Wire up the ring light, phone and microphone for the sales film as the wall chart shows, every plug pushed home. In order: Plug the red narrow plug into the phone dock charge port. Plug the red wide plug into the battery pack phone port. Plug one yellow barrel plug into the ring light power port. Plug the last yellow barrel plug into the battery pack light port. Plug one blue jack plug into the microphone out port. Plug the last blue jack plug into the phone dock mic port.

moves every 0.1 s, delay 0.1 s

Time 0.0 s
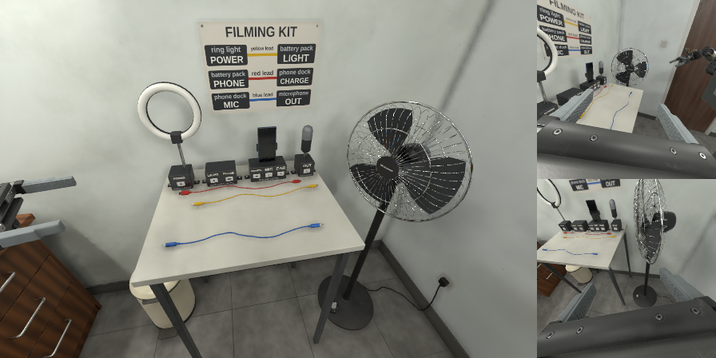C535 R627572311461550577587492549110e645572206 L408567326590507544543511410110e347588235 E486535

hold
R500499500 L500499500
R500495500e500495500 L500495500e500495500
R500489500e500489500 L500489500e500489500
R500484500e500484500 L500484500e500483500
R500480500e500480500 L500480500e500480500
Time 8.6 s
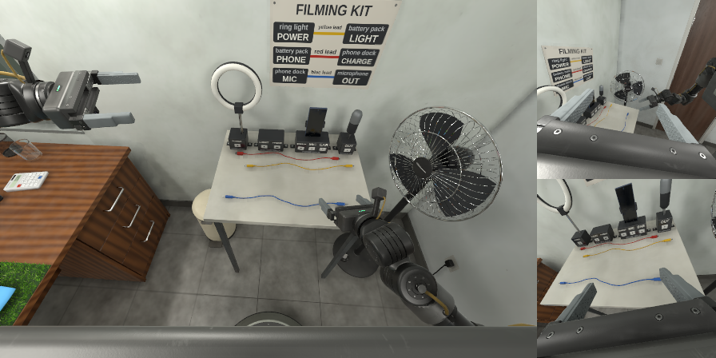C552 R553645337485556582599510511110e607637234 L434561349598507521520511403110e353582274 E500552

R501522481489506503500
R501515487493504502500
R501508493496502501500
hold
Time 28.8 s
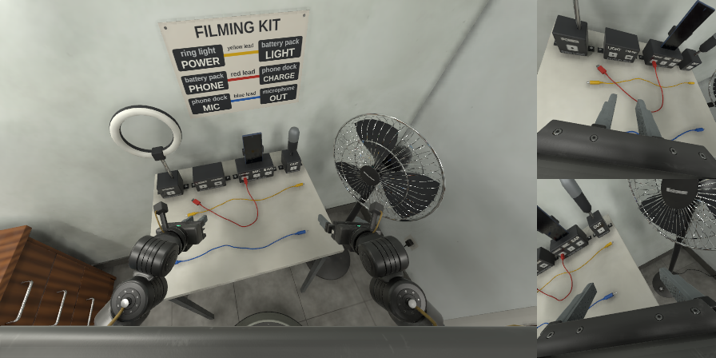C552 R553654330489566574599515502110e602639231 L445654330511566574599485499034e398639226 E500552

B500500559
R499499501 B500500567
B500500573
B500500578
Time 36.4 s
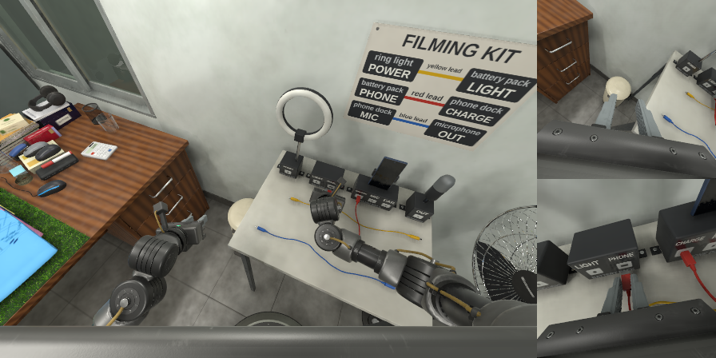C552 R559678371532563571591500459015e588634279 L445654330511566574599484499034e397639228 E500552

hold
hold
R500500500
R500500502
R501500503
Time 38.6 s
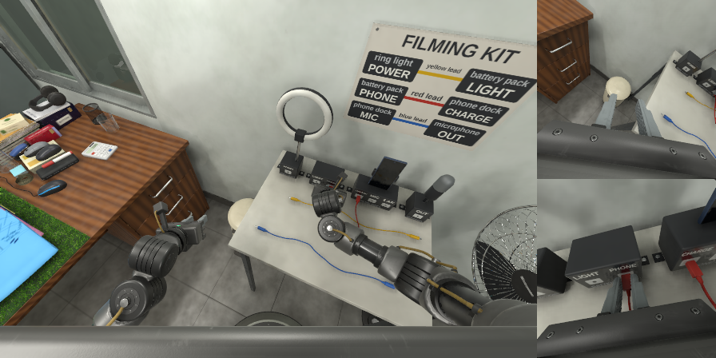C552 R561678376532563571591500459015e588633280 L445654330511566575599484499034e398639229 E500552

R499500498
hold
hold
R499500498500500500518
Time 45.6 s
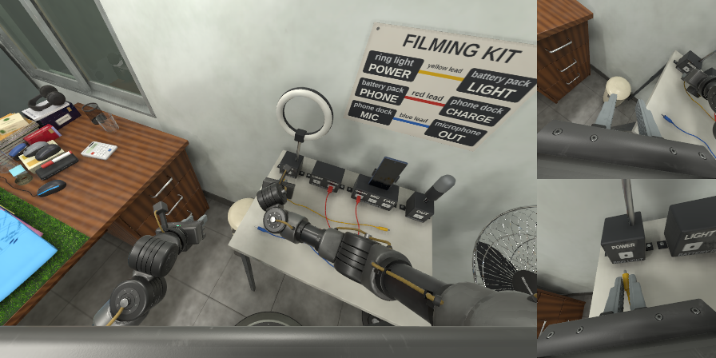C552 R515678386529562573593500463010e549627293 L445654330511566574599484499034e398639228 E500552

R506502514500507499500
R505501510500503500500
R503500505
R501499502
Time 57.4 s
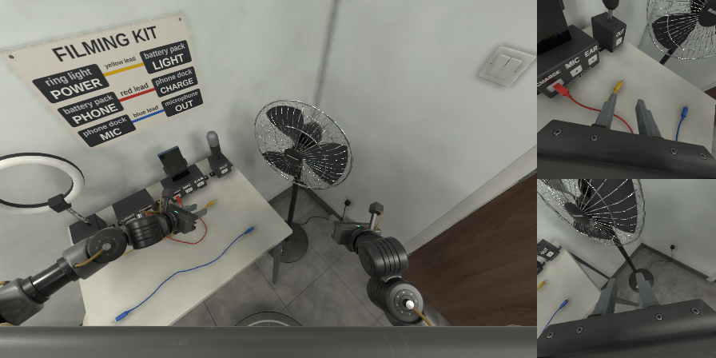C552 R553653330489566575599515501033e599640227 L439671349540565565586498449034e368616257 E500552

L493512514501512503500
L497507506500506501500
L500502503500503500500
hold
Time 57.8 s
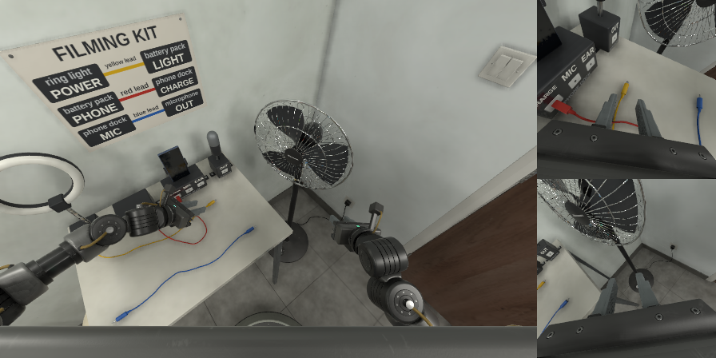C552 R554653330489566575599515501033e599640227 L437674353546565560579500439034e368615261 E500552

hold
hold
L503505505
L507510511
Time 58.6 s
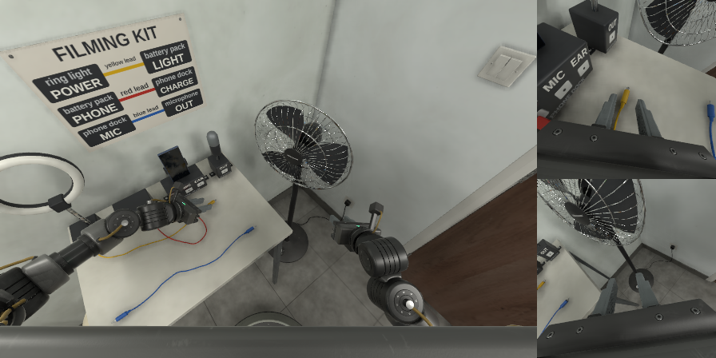C552 R554653330489566575599515501033e599640227 L442681360547565559579500438034e376619268 E500552

L506511509
L505507505
L502504502
hold
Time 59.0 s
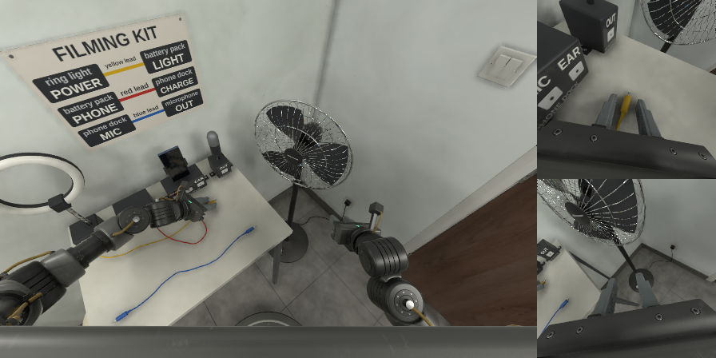C552 R554653330489566575599515501033e599640227 L444684363547566559579500438034e379621270 E500552

hold
L500500500500500500466
hold
hold
hold
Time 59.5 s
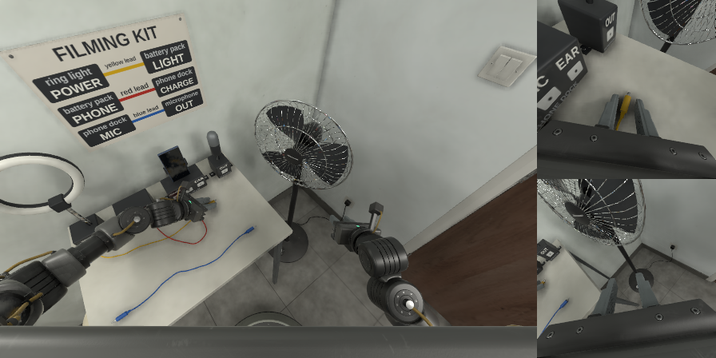C552 R554653330489566575599515501033e599640227 L444684363547565560579500438012e379621270 E500552

hold
hold
L500499499
L504491495
L508482488
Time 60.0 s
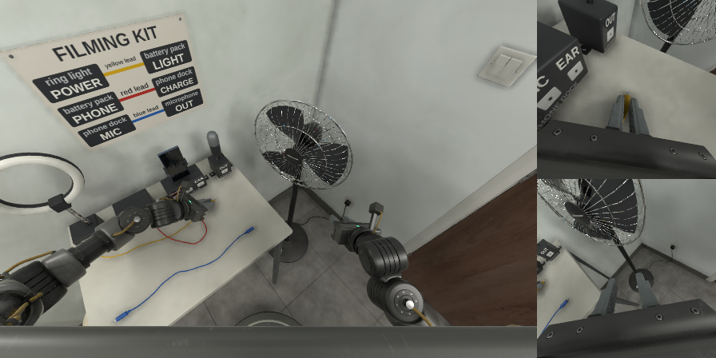C552 R554653330489566575599515501033e599640227 L444684363547566559579500438011e379621270 E500552

L513476473
L516477458
L517484446
L517493441
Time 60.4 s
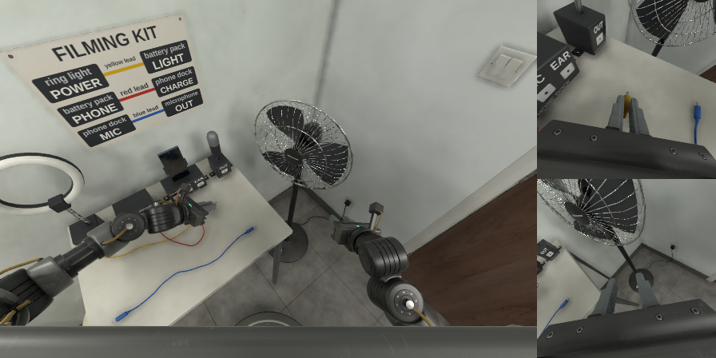C552 R554653330489566575599515501033e599640227 L450675347546566560579500438011e373620261 E500552

L516499439
L515500439
L510500439500497499500
L501500444500492500500
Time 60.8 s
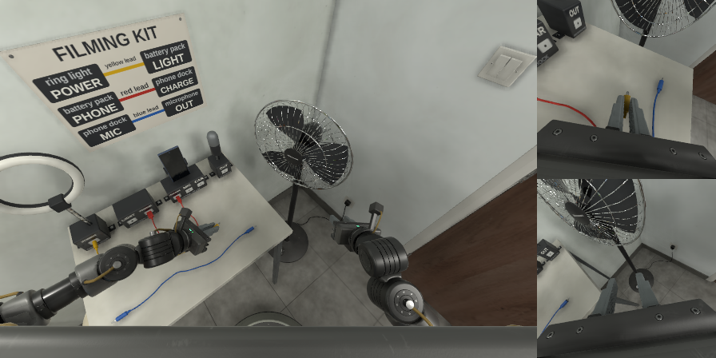C552 R554653330489566575599515501033e599640227 L455674326546566560579500438011e370621244 E500552

L479500465500484500500
L459500489501477500500
L446500508501473500500
L442501514500471500500
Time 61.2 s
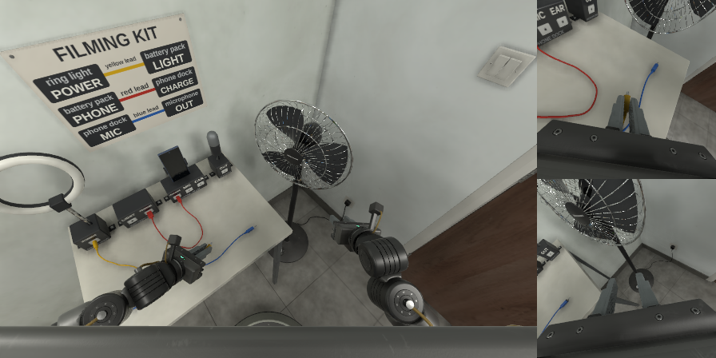C552 R553653330489566575599515501033e599640228 L445674315532565569591500459011e370621228 E500552

L441500516500471501500
L441500514500471501500
L441499513500471501500
L442500513500470501500
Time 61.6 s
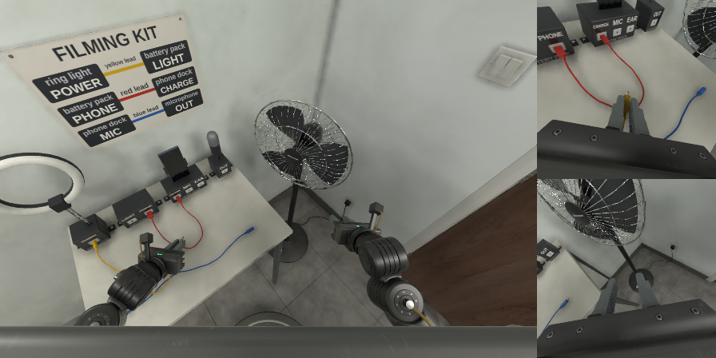C552 R554653330489566575599515501033e599640227 L422674320503566575600500497011e372622222 E500552

L441500514501470501500
L442501513500471500500
L446503514500473500500
L451507516500474501500e526521515
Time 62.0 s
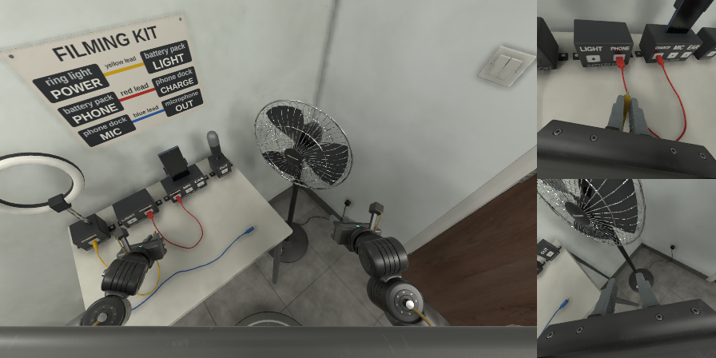C552 R554653330489566575599515501033e599640227 L397674325471566569592499539011e378627222 E500552

L461511517500478501500e527522519
L471512518500483501500
L480508517500490500500
L487504513500495500500
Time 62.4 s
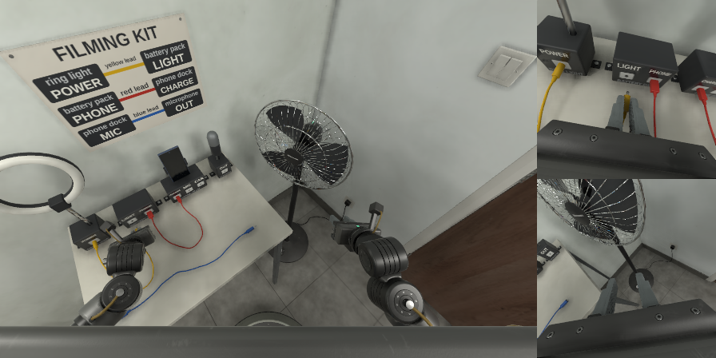C552 R554653330489566575599515501033e599640227 L385678331455565561581500559011e386633229 E500552

L493501507
L497500503
hold
hold
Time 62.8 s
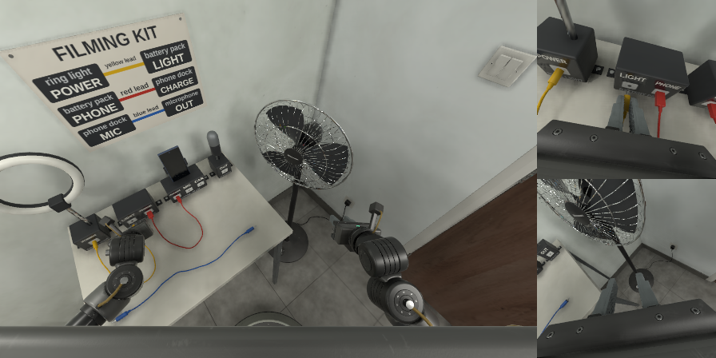C552 R554653330489566575599515501033e599640227 L382678333454566560579500561011e386633231 E500552

hold
hold
hold
L500500501
L499499503
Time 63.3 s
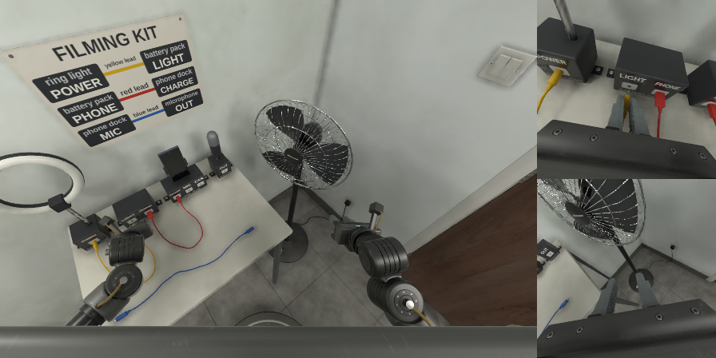C552 R554653330489566575599515501033e599640227 L382678333454566560579500561011e386633231 E500552

L499499504
L498500504
L498500504
L497500504
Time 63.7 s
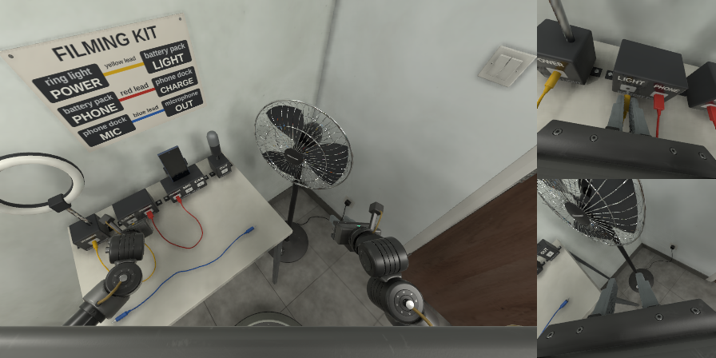C552 R554653330489566575599515501033e599640227 L381678335454566560579500561011e386633232 E500552

L497499504
L497499504
L497500505
L496500506
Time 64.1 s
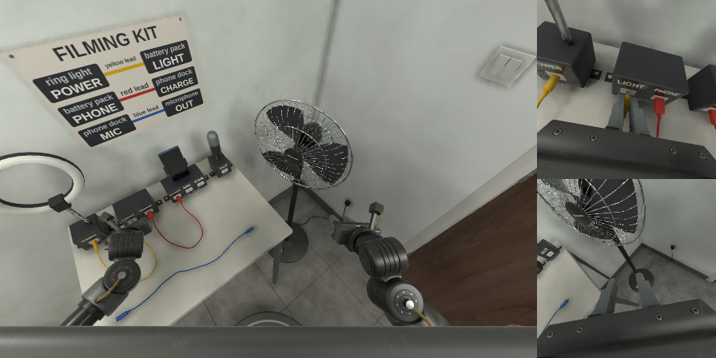C552 R554653330489566575599515501033e599640228 L380678337454566559579500561011e386633233 E500552

L496500507
L496500508
L495500509
L494500510
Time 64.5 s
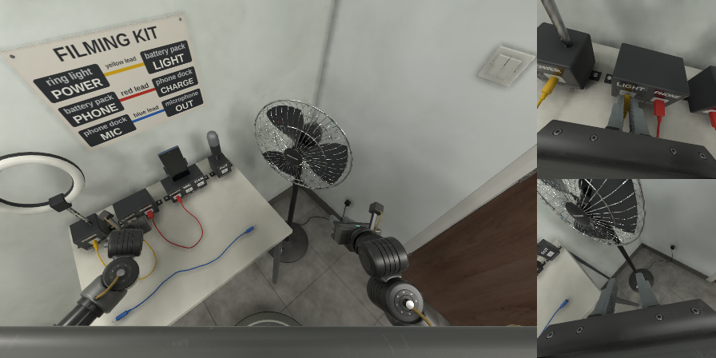C552 R553653330489565575599515501033e599640228 L379678338454566559579501561011e385633235 E500552

hold
hold
L500501502501500500500
hold
hold
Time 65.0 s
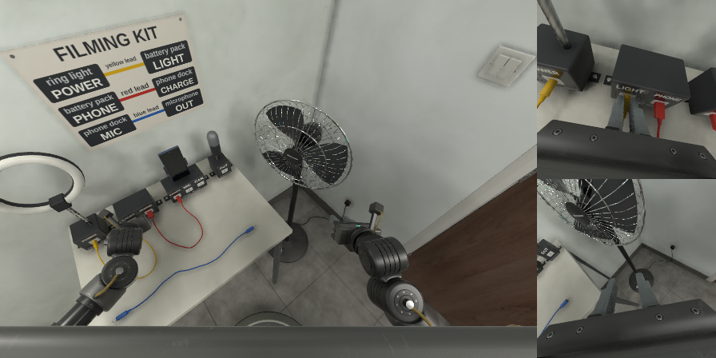C552 R554653330489566575599515501033e599640228 L379678338454566559579500562011e385633234 E500552

L500500502500501500500
hold
hold
L502500501501501500500
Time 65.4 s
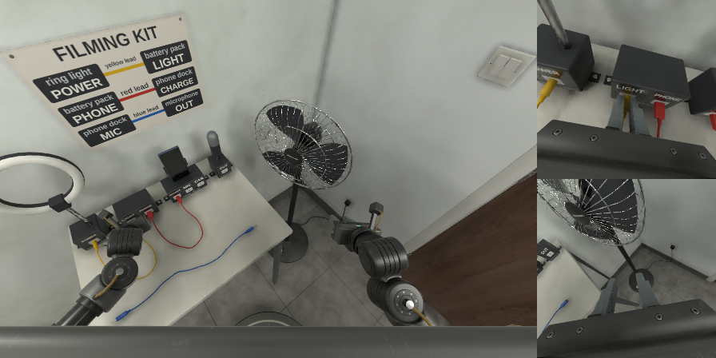C552 R554653330489566575599515501033e599640228 L379678338454566559579500561011e385633234 E500552

L503500500
L503500499
hold
hold
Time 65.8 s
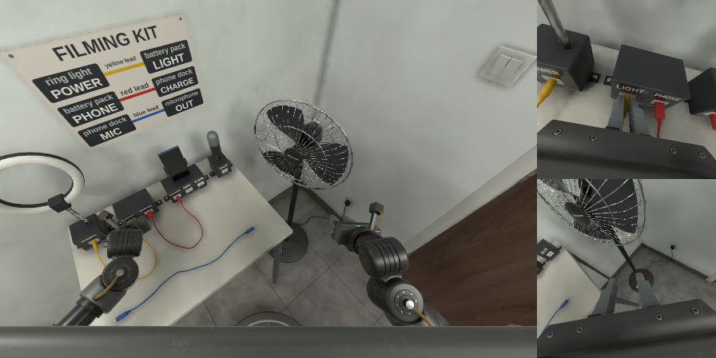C552 R554653330489566575599515501033e599640227 L379678337454565560579500561011e385633233 E500552

L501499500500500500500
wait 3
L500500500
hold
hold
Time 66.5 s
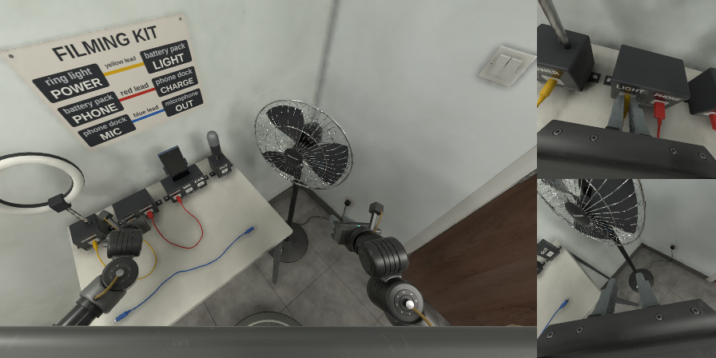C552 R554653330489566575599515501033e599640227 L379678338454565560579500561011e385633233 E500552

hold
L500500500500500500523
hold
hold
hold
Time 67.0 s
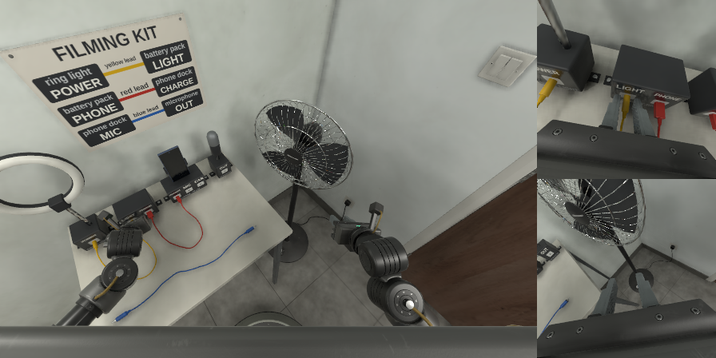C552 R554653330489566575599515501033e599640227 L379678338454565560579500561034e385633233 E500552

L501497499
L506489494
L514480489500502500500
L529475487500509500500
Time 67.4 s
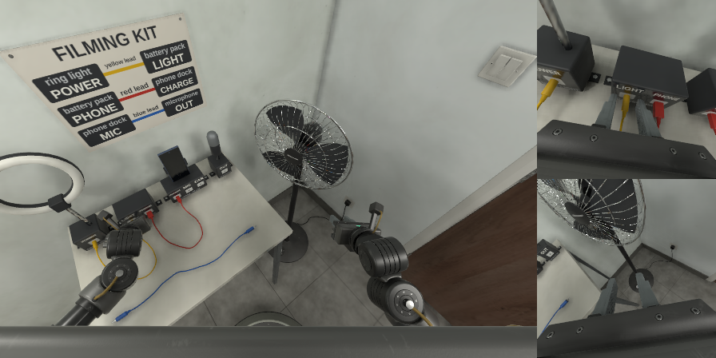C552 R554653330489566575599515501033e599640227 L382674335454566560580500560034e384632233 E500552

L542477488500516500500
L551486492500523500500
L556495496501527500500
L558501498501529500500
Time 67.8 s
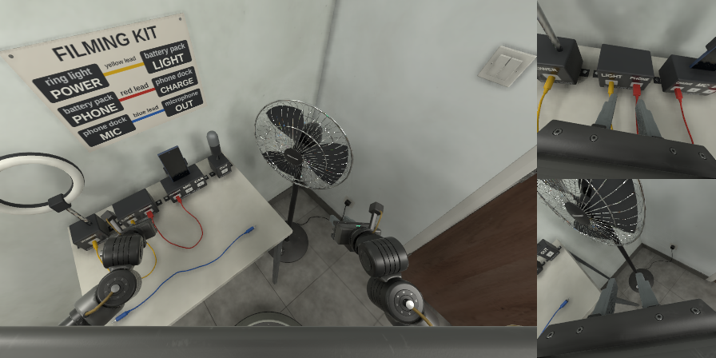C552 R553653330489566575599515501033e599640228 L397668332469565569591500541034e379629229 E500552

L559503498501529500500
L559502497500529500500
L560501497500529499500
L559502496500529499500
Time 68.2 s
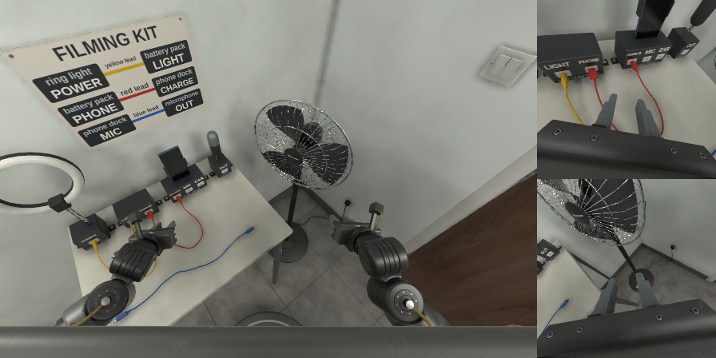C552 R554653330489566575599515501033e599640227 L421668331498565576600501502034e374624231 E500552

L558502495500529499500
L559503494500529499500
L558504495500530499500
L558507495500530499500
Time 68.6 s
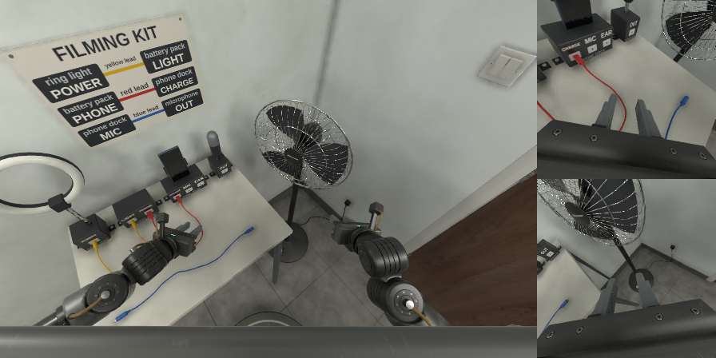C552 R554653330489566575599515501033e599640227 L444669330527564572593500464034e372623240 E500552

L557509496500529500500
L555510496500528500500
L549509496500526499500
L537507496499520499500
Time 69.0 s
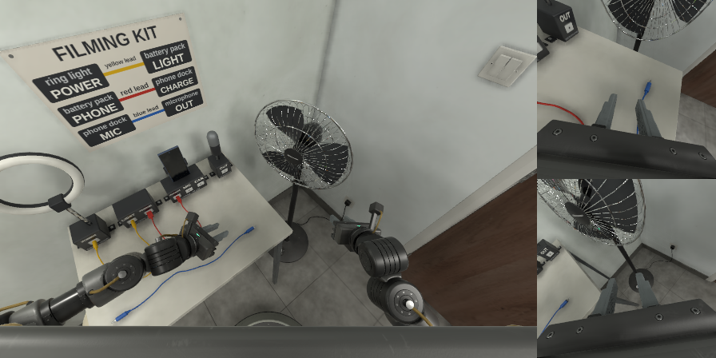C552 R554653330489566575599515501033e599640227 L466672328552564557573501432034e377625253 E500552

L525505497499514500500
L513503499
L506501500500503500500
hold
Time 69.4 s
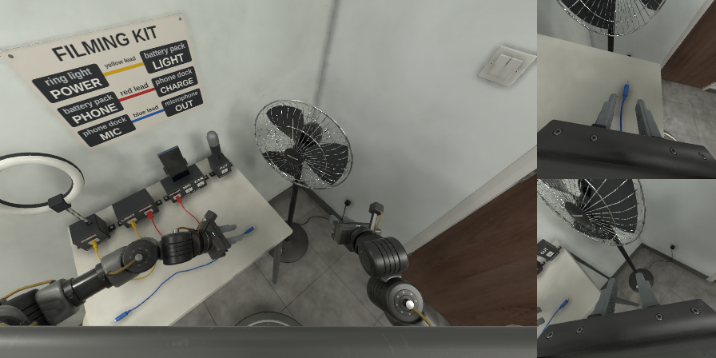C552 R554653330489566575599515501033e599640227 L475674327561564547561500421034e379626258 E500552

hold
L500501500
L504505504
L509509507499501500500
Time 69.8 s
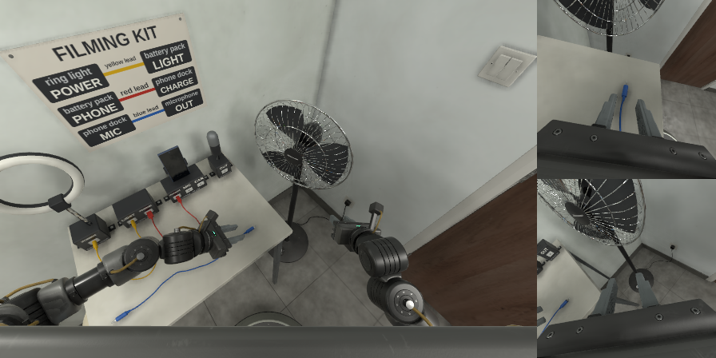C552 R554653330489566575599515501033e599640227 L476675328561564547561500420034e380626259 E500552

L514513511
L515516513500501500500
L514516511
L511514508
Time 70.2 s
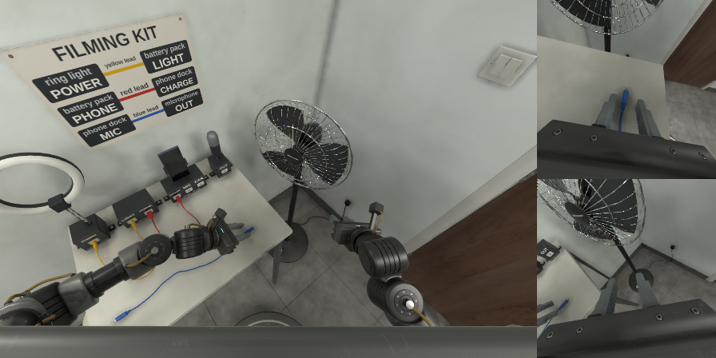C552 R554653330489566575599515501033e599640227 L481681332562564546559500420034e387630262 E500552

L508510506
L505508504500500500500
L503504502
hold
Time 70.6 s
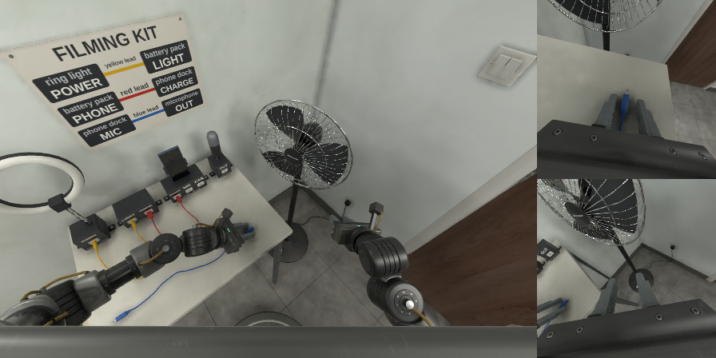C552 R554653330489566575599515501033e599640227 L484684334562564546559500420034e390631264 E500552

hold
L500500501500500500466
hold
hold
hold
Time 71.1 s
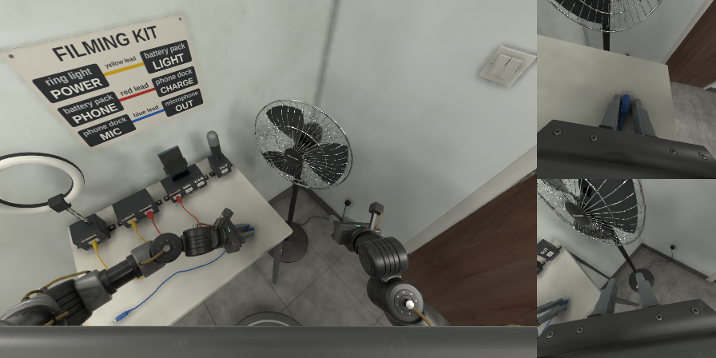C552 R554653330489566575599515501033e599640227 L484684335562564546559500420012e390631264 E500552

L500500499
hold
L502495497
L506486493
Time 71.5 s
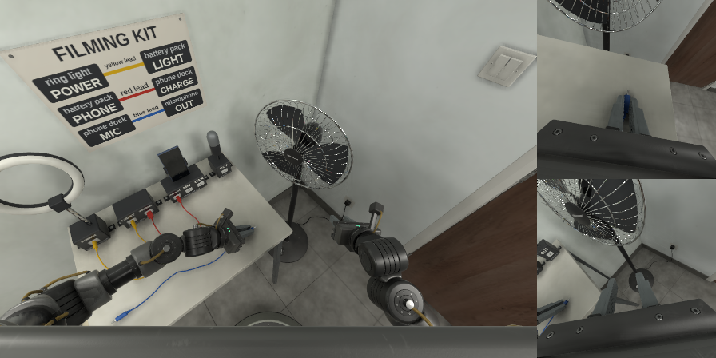C552 R554653330489566575599515501033e599640227 L484683334562564546559500420011e390631264 E500552

L518478489
L535475486
L550480488
L559489492
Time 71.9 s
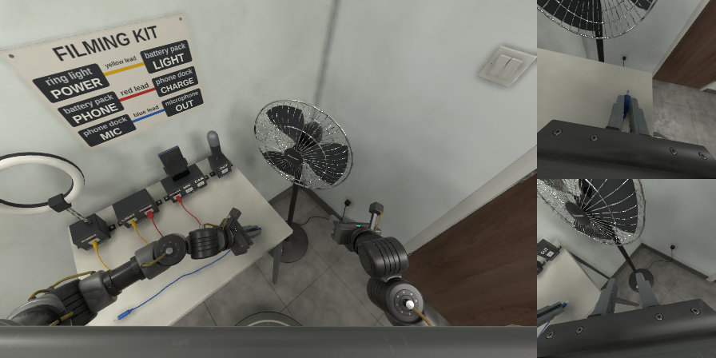C552 R554653330489566575599515501033e599640228 L496675329562564546559500420011e397634265 E500552

L557497500500497500500
L549499510500491500500
L526499522500483500500e544513494
L495499532500477500500e527508493
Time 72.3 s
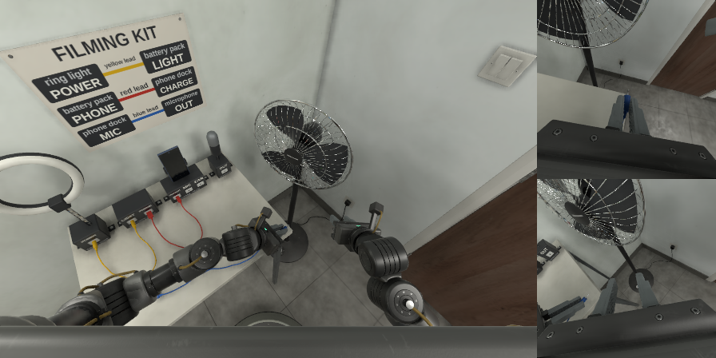C552 R553653330489566575599515501033e599640227 L515674333557564552568500427011e416640266 E500552

L472500538500473500500e508500504
L462500541500471500500e499494519
L461500542501470500500e502492525
L461499542501470500500e506490528
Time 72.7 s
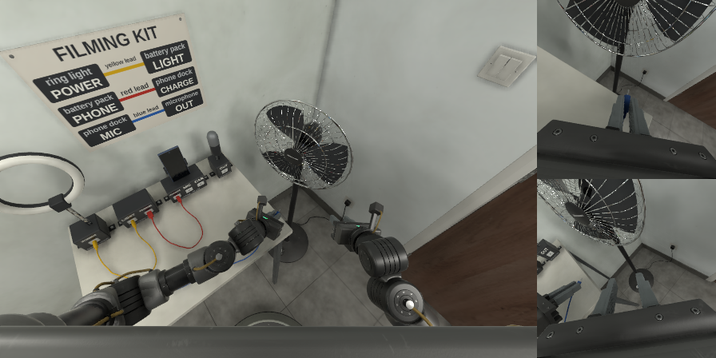C552 R554653330489566575599515501033e599640227 L502674350530564571592499462011e419639271 E500552

L462498541500471501500e511488529
L460498541500471501500e516488528
L461499539500471501500
L460499539501470500500
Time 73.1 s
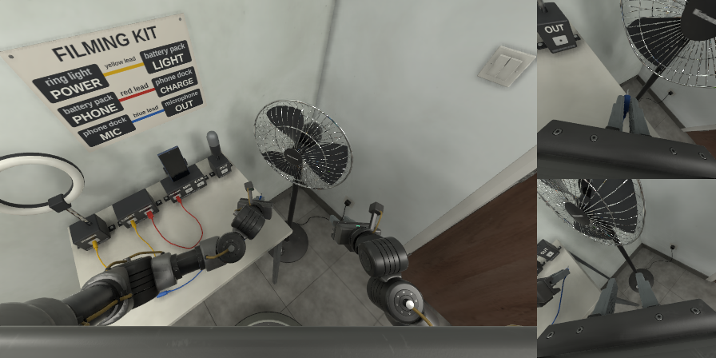C552 R553653330489566575599515501033e599640227 L488674364504564577600499495011e424635282 E500552

L461499538501470500500
L461499538500470501500
L462501535500472501500
L463505532500473501500
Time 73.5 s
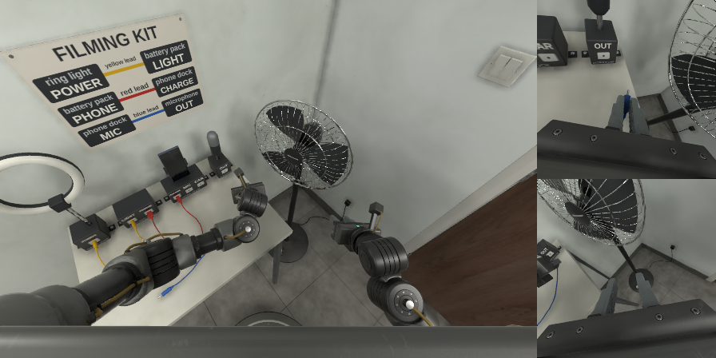C552 R554653330489566575599515501033e599640227 L473674379474564572594499534011e436630291 E500552

L465509526500476500500
L469510522500480500500
L475509517500487500500
L483506514500493500500
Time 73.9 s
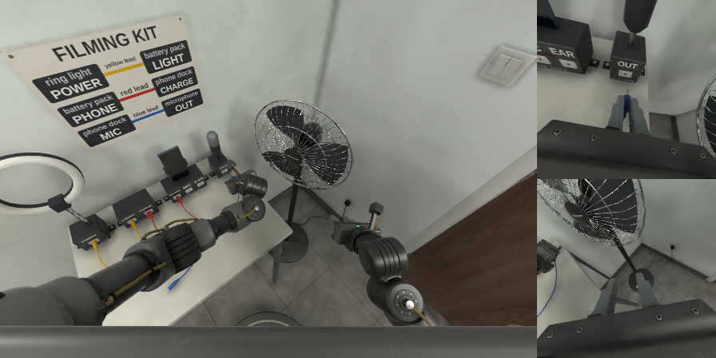C552 R554653330489566575599515501033e599640227 L462678388455564562581500559011e447625296 E500552

L489502510501497500500
L494500505
hold
hold
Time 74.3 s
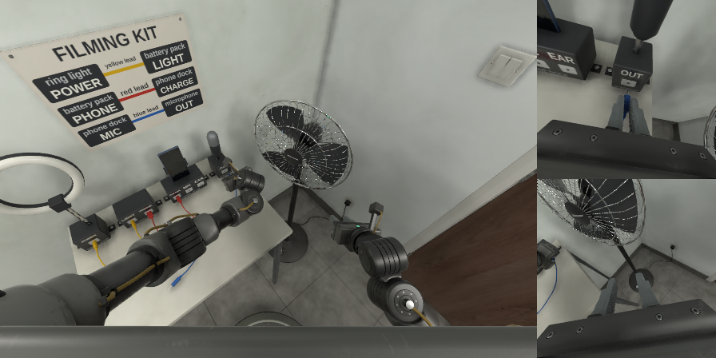C552 R554653330489566575599515501033e599640227 L459678391453564561579499561011e447624297 E500552

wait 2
L498500501
L497500503
L496500504
L496500504
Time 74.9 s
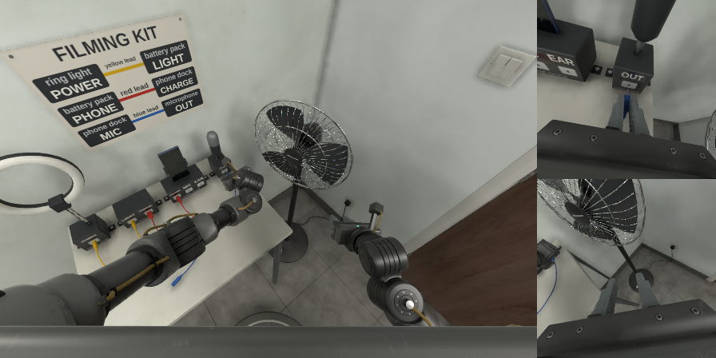C552 R554653330489566575599515501033e599640227 L458678392453564561579499561011e447623298 E500552

L496500504
L496499504
L497499504
L497500504
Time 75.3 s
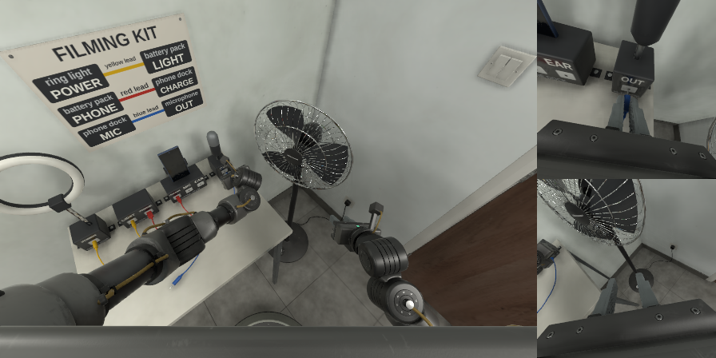C552 R554653330489566575599515501033e599640227 L456678393453564561579499561011e447623298 E500552

L497500504
L496500505
L495500506
L494500506
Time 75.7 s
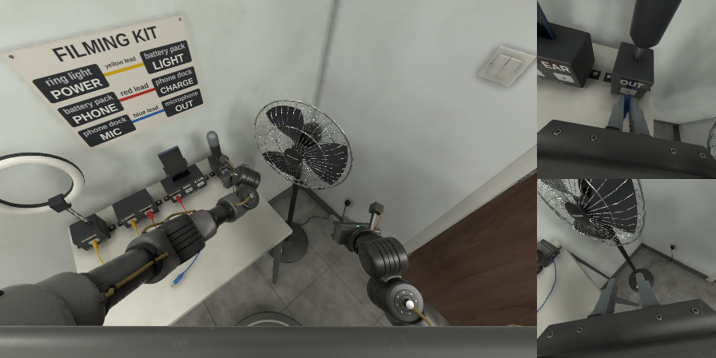C552 R553653330489566575599515501033e599640228 L455678395454564561579499561011e447622299 E500552

L495500506
L494500507
L493500508
L492500509
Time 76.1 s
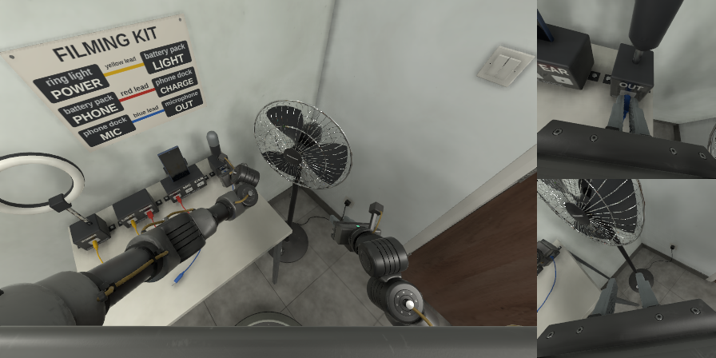C552 R553653330489565575599515501033e598640228 L454678396454565561579500561011e446622300 E500552

hold
hold
L496500504
L497500502
L499500500
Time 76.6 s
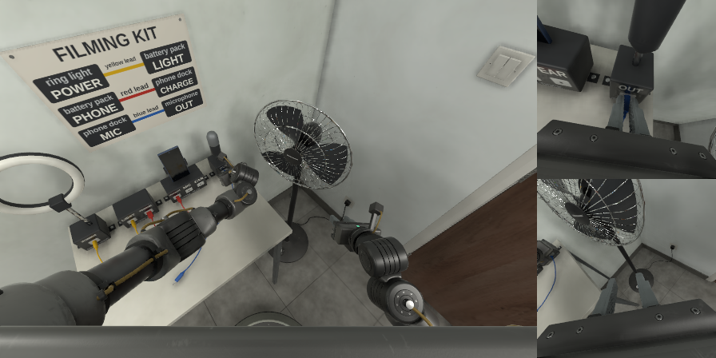C552 R553653330489566575599515501033e599640228 L454678396454564561579500561011e446622300 E500552

L500500498
hold
hold
hold
